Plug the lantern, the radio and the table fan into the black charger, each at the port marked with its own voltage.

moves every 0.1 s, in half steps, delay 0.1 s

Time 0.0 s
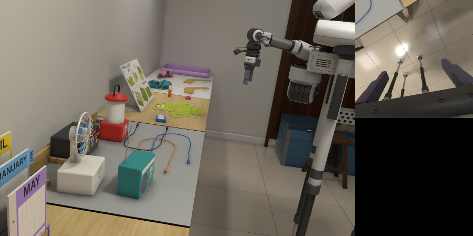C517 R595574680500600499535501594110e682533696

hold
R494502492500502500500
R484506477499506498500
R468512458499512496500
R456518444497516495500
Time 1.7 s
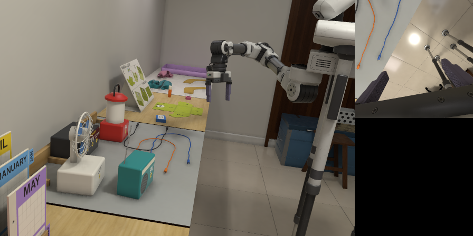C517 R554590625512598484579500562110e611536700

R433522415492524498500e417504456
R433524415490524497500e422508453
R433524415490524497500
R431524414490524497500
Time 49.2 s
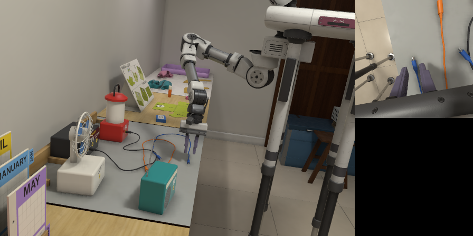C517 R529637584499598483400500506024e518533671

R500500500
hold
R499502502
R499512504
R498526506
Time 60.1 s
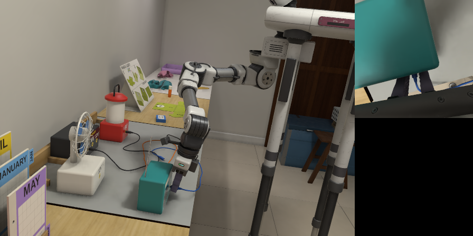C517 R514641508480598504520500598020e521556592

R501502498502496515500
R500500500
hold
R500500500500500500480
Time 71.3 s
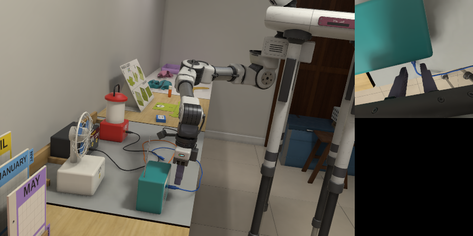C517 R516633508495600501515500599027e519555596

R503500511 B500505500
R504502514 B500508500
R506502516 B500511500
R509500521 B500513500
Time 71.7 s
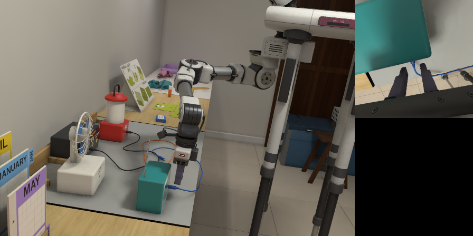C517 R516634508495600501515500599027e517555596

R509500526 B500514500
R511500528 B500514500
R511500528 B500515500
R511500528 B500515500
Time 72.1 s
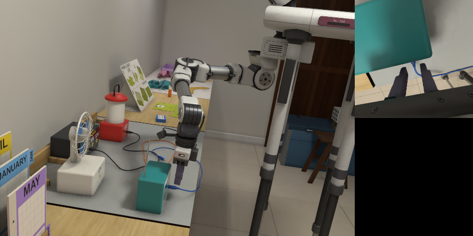C517 R516633508495600501515500599027e513554595

R509502527 B500515500
R509502526 B500514500
R508500523 B500512499
R507500519 B499510499
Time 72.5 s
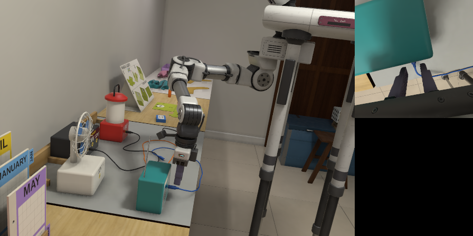C517 R516634508495600501515500599027e508552594

R504500516 B499508500
R504500509 B500506501
R503500505
hold
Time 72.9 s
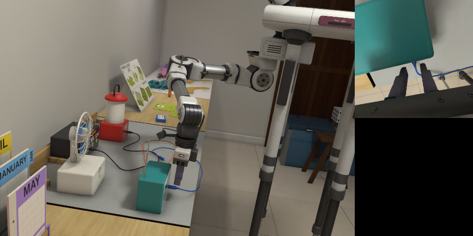C517 R516634508496600501515500599027e506552594

hold
hold
hold
R506496508500494500500
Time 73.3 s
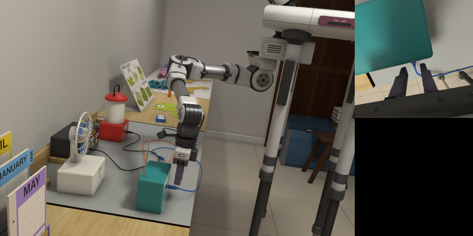C517 R516634508496600501515500599027e506552594

R514490516499486502500
R518486526501478504500
R518486532501472504500
R511492541501468504500
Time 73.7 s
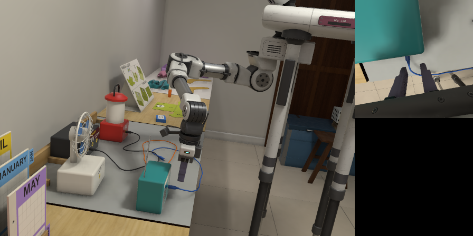C517 R519631512493600501503500600027e506550597

R503496549500464506500
R494502552500462506500
R487508553498462506500
R483510553498462506500
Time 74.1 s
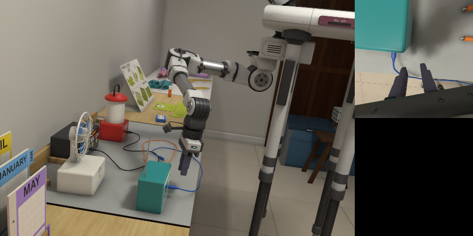C517 R519631522489599498477500597027e504547606

R481508553498462506500
R481506553498462506500
R479508552498462506500
R479508552498462506500
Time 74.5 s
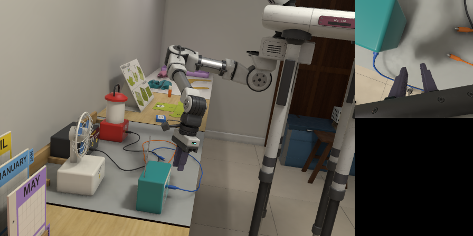C517 R515632533486599492450500587027e503545619

R479508552498462506500
R479508552496462505500
R479508552497462503500
R480510550497462503500
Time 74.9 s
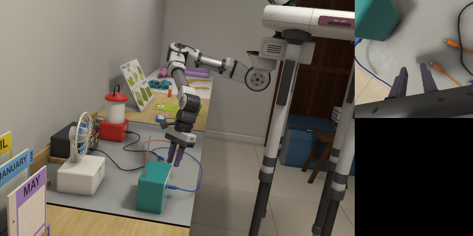C517 R511634544486598485428500569027e504543634

R480510548497464503500
R485510546497466503500
R487508540495470503500
R490506528498478501500
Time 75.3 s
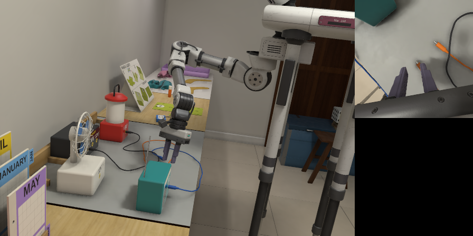C517 R507636554488597479413500548027e507542647

R492504521498484501500
hold
R499502504500498500500
hold
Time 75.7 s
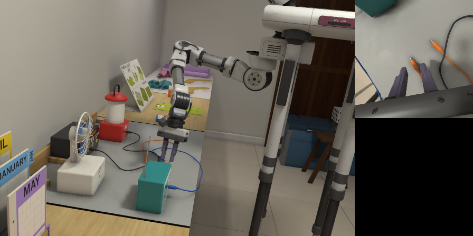C517 R506637558489596476408500540027e510542654

R500500500
R500502500
R501512502
R501526502
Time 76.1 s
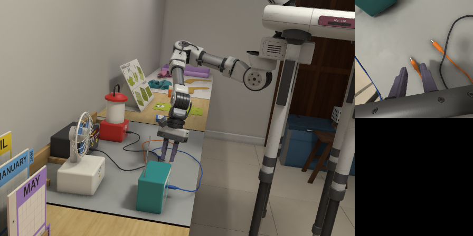C517 R506637558490597476408500540027e509542654

R501540502
R501546502
R500538500
R497524495
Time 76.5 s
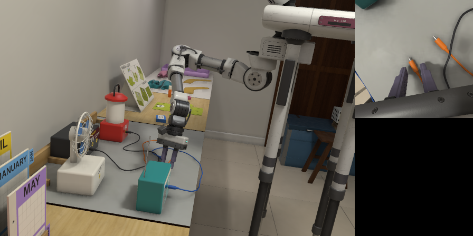C517 R506645558490597476408500540027e508547653

R495514495
R497510495
hold
hold
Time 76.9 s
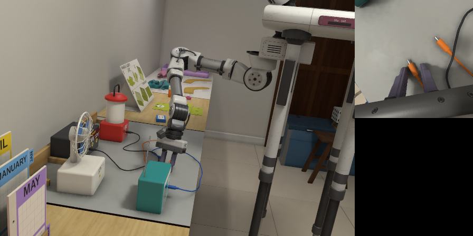C517 R506648557490597476408500540027e508549651

R501504498500500500473
hold
hold
hold
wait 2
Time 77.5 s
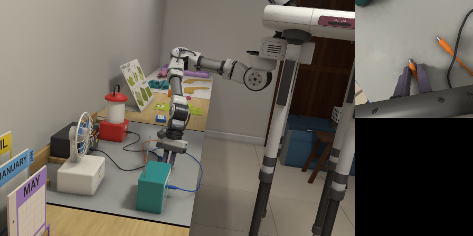C517 R506648557490597476408500540010e508549651

hold
hold
R498490501
R496474501
R493454494500506500500
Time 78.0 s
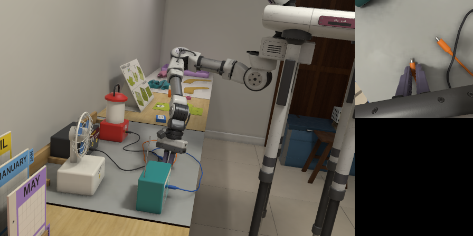C517 R506647557490597476408500540010e508549651

R485442485500512500500
R472450475500524500500
R457464467500534500500
R452480464500538500500
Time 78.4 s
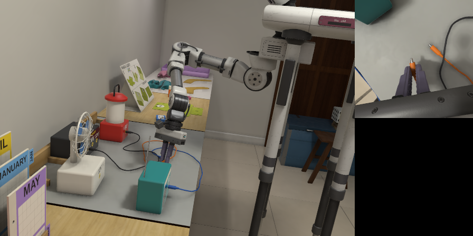C517 R502637555487597477412500548010e508543650

R451490461500538500500
R453496462498538499500
R452498464498538501500
R450498463499540502500
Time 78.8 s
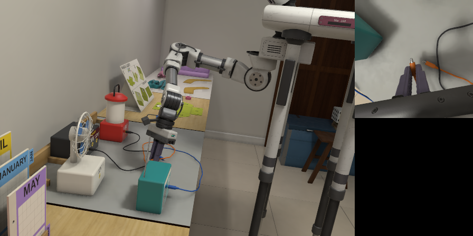C517 R492635547482597482429500571010e505544641

R450498463499540502500
R452498464500538500500
R452498464498538499500
R454498464498538499500
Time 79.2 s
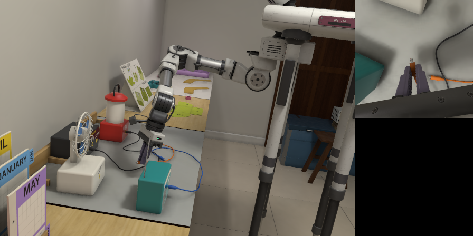C517 R481634539478597488452500588010e503546630

R454500464499538502500
R454502464499538502500
R455506462499538502500
R460506466500534500500
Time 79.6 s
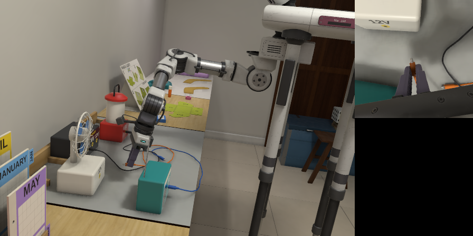C517 R472635531475597495479500598010e502549618

R466506472500530500500
R473504478499522502500
R482504484499516502500
R490502491
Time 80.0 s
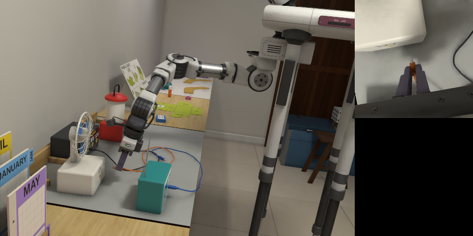C517 R464636525474597500501500600010e503552607

hold
hold
hold
R495504488
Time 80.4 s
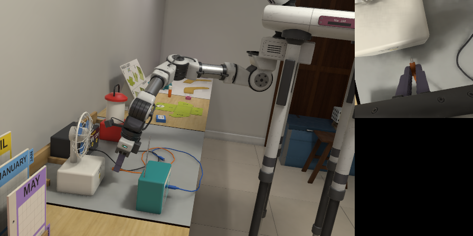C517 R463636524474597501504500600010e504553605

R491510473
R488516461500502500500
R484518460
R483512472
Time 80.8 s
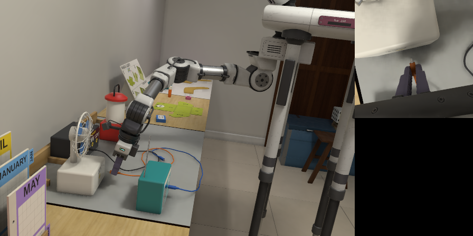C517 R461638519474597501505500600010e505555600

R483506487
R485502496
R485500500
R487500501
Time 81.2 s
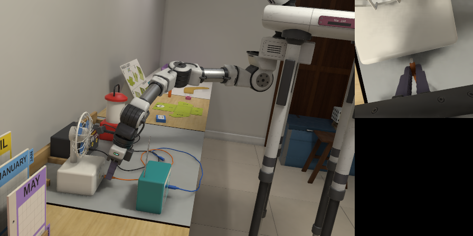C517 R458640515474597501505500600010e506558594

R489500501
R491500502
R491500502
R494500500500500500500
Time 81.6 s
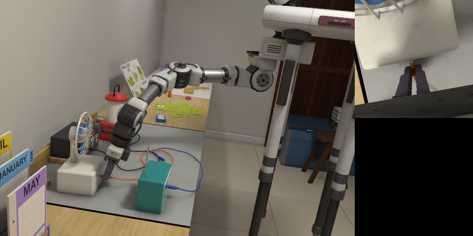C517 R456640515474597501505500600010e506559594

hold
hold
R494502500
R492504500
R489504501
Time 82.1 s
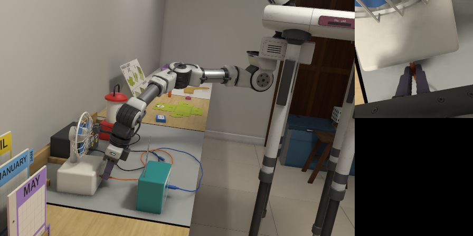C517 R455640515475597501505500600010e507559593

R487504501
R485504502
R485504502
R485504502
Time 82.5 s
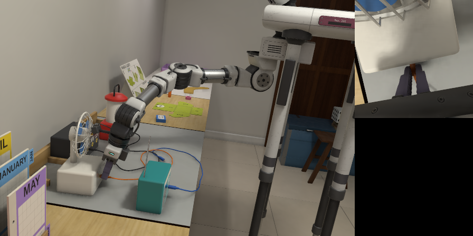C517 R454640515475597502505500600010e507560593

R485504502
hold
hold
hold
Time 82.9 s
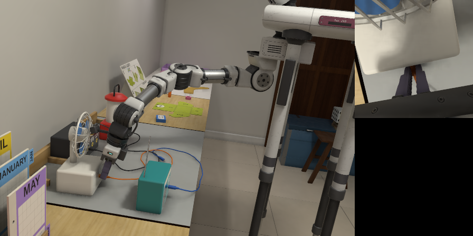C517 R453640515475597501505500600010e507560592

R496502501
R500500500
R502500501
hold
hold
